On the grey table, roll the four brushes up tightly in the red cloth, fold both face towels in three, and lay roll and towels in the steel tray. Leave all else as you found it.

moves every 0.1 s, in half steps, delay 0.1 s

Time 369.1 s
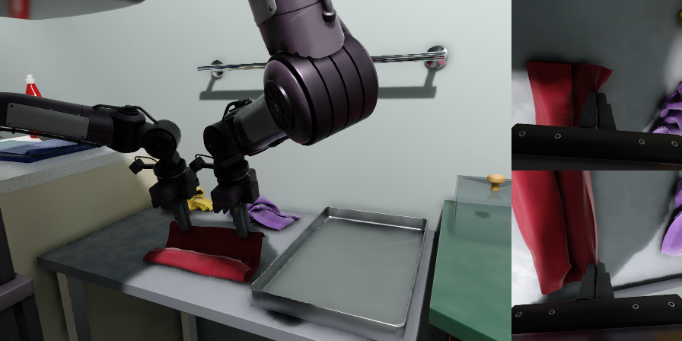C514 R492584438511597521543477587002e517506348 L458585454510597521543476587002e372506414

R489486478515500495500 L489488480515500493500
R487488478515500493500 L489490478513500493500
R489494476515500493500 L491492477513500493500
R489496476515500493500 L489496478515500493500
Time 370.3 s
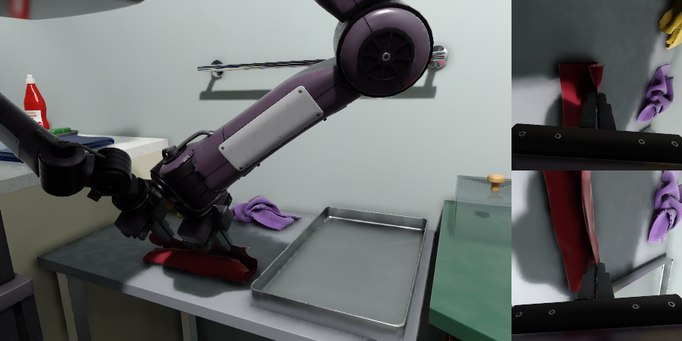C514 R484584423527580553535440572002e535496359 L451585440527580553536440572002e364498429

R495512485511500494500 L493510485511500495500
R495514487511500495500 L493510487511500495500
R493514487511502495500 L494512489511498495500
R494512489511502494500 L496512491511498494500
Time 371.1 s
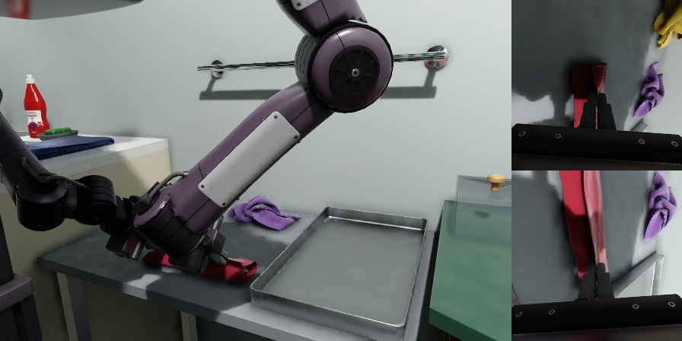C514 R482588419532571563532429563002e526501363 L450589437531571563531429564002e369502424

R500494500493500504517 L500492498495500503517
R500488500487500507531 L499486496487500507531
R500488498480500511500 L499488494478500511500
R497494495472500512540 L496494491472500512538
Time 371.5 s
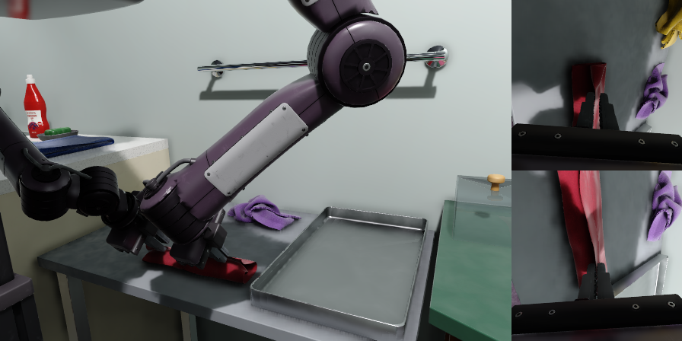C514 R482587419529576558534435568002e529499363 L450588437529576558534435568014e368501426

R497498495470500515540 L496496491470500515500
R497502495470500515536 L495500489470500515515
R497506495472498514500 L496504491472500512500
R497506495476498513500 L494506493476502511500
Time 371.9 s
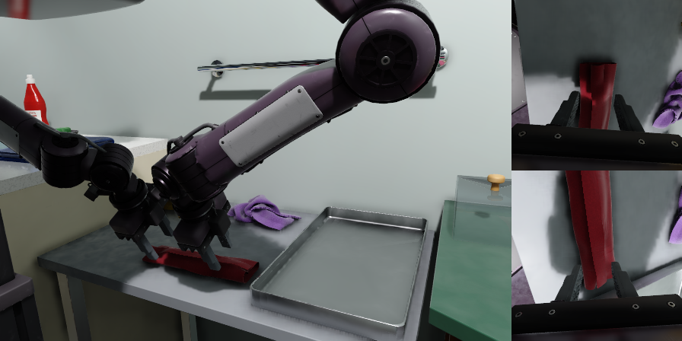C514 R482587419522588542540453579042e535497352 L449587435521588542539453579051e361498427

R501504494485500507500 L497502495485502507500
R499500496495500503500
L500500498498500500500
R500500500
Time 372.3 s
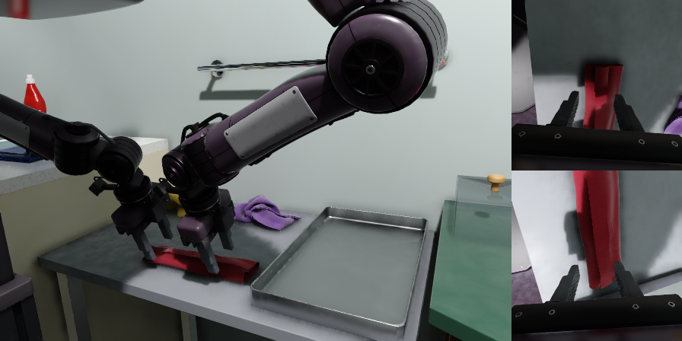C514 R482588418516594531542465584050e532499344 L448588435516594531542465584051e358498422

hold
hold
hold
R481496514487500505511 L510498500489500506511
R467492528476500511500 L517498502476500513500
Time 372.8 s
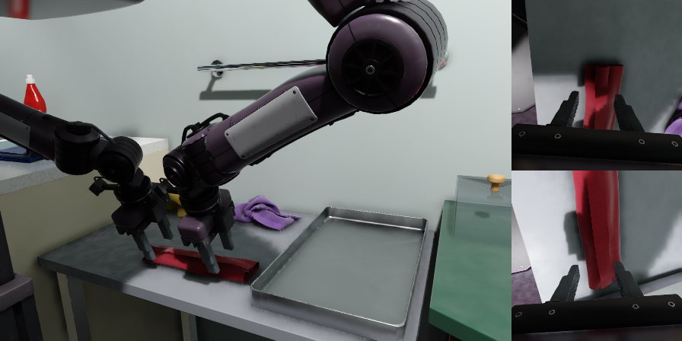C514 R482588418516594531542465584050e532499344 L448588435516594531542465584051e358499422

R473494526470500515500 L511498504470500515500
R485498516470500515500 L505500503470500515500
R493504508474500512500 L502506502474500514500
R501510504478500511500 L502512502478500511500
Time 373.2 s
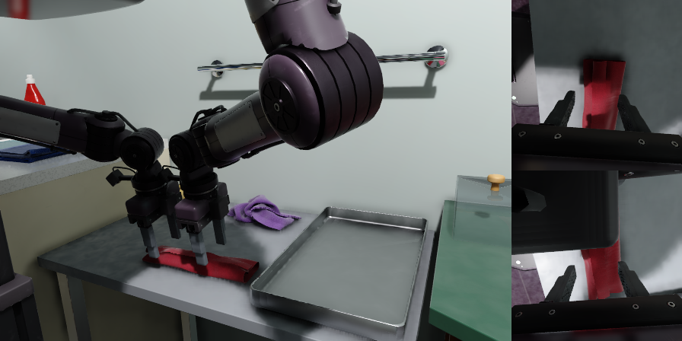C514 R476587424506599511544487589061e513507342 L451588436506599512544487589062e365506408

R502512502480500511500 L501514504480500511500
R500512500482500510500 L500514500482500510500
R496508493489500505500 L499508494489500506500
R493502485496500501500 L495502487
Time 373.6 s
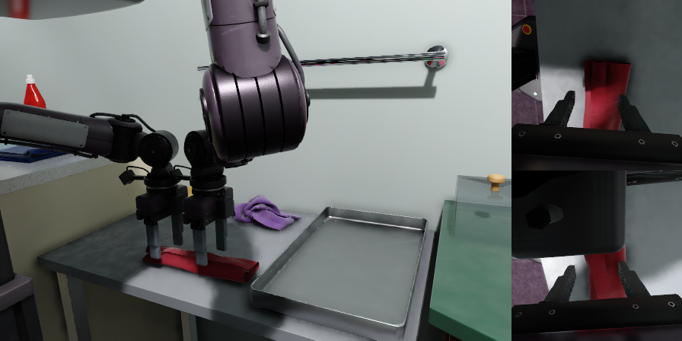C514 R476589424499600497544503590061e499510345 L451591436499600497545503589062e378510400

R489498478 L489500480500500500500
R488498474 L489500476
R488500474 L489500476
R489500478 L489500480
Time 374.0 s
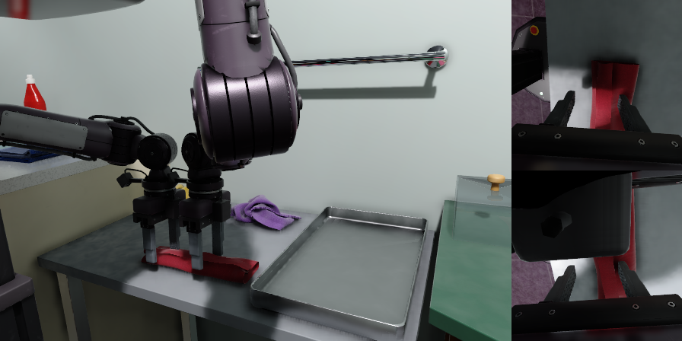C514 R474590420497600493544507589061e498510343 L450592432497600494545507589062e377509398

R489500480 L489498480
R489500478 L489498478
R489502478 L489500478
R489502480 L489500480
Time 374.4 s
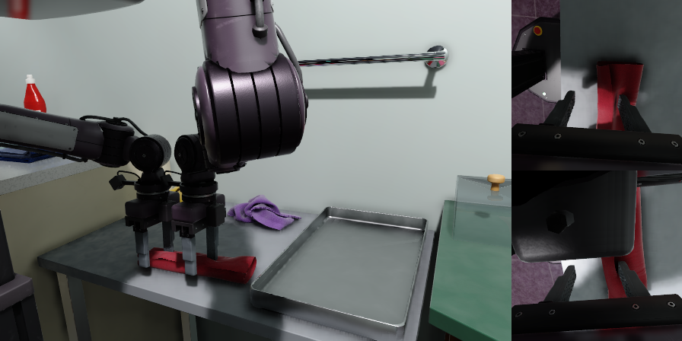C514 R472590416497600494544507589062e500510339 L447592428497600494545507589062e374509396

R491504479 L492502481
R491504479 L492502483
R491506479 L492500483
R492506481 L492500483
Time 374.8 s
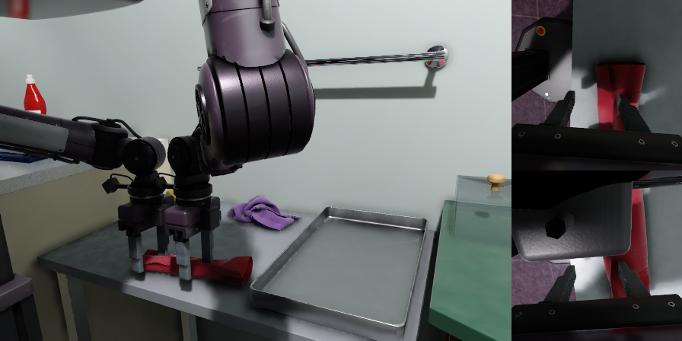C514 R470590412497600494544506589062e501509336 L445592424497600494545507589062e371508396

R495506485 L494502489
L497500495
hold
hold
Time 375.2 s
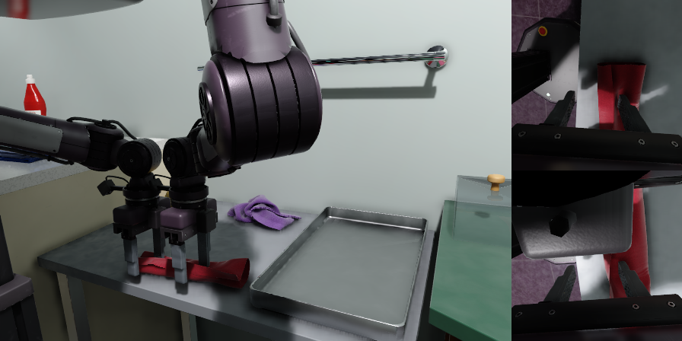C514 R469590410498600495544506590062e502509335 L444592422497600494545507589062e369507395

hold
hold
R504498501496500501488 L503494505500500500488
R507492505497502503500 L504490509
R502492500 L503492503502500500500
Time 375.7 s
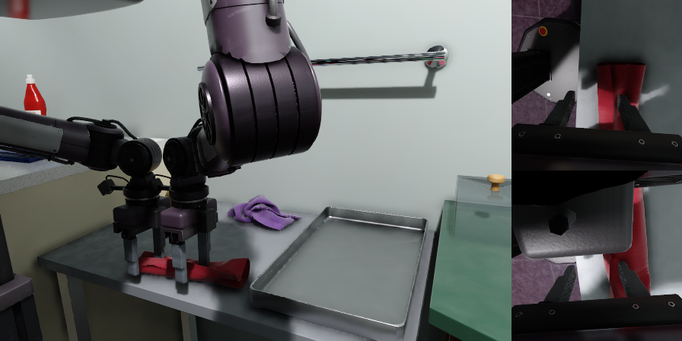C514 R469590410498600494544506590061e501509335 L444592423497600494545507589062e369507395

R496496491500500500500 L496496493
R493498487 L492498483502500498500
R493500485 L491500477502500498500
R492502483502500500500 L489502480
